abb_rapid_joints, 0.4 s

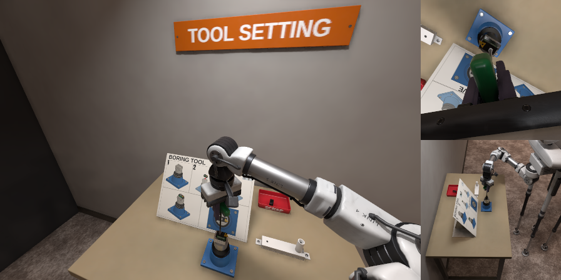R joints 64 100 -71 122 -72 100 -149, 626 -8 223, 1 0 -100, -50 87 0, 17. Torso joints 664. Base. Camera 262 5 640, 91 5 -41, 5 -100 0
MoveAbsJ [63.6,99.8,-70.8,121.6,-71.6,100.5,-148.5], vmax, fine, tool0;
g_MoveTo 17.3;
Set_torso [664.3];
Set_base [0.0,0.0,0.0];

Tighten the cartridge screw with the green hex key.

MoveAbsJ [65.6,104.9,-73.7,121.8,-69.1,95.1,-107.4], vmax, fine, tool0;
g_MoveTo 0.0;
